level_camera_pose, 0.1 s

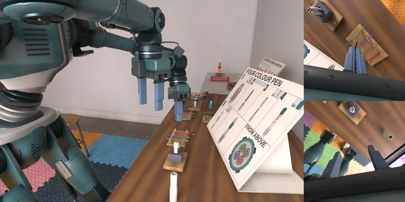R -5 167 554, 1 100 0, 60 0 -80, 60. L 99 284 743, 2 95 -31, -23 31 92, 2. Base. Camera 377, 0 28 96, 100 1 0
R499542388501600500560500420060 L525571436502595469477531592002 B500500500

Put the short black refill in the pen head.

L523568432513586451451548573000
